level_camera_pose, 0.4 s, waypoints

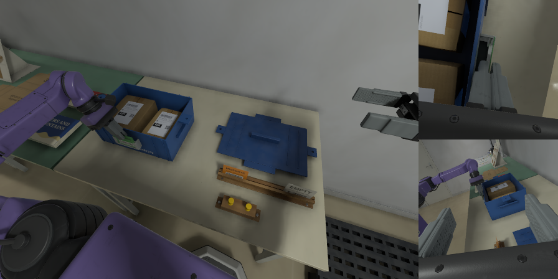R 313 236 268, -92 7 39, 40 15 91, 94. L -317 491 403, 39 91 -13, -32 0 -95, 4. Base. Head 25 52. Camera 614, 0 79 62, 100 0 0
R578559317408507539540515591094 L421623351539591487468500405004 B500500500 E500500

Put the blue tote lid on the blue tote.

L421612351539591487468501405007
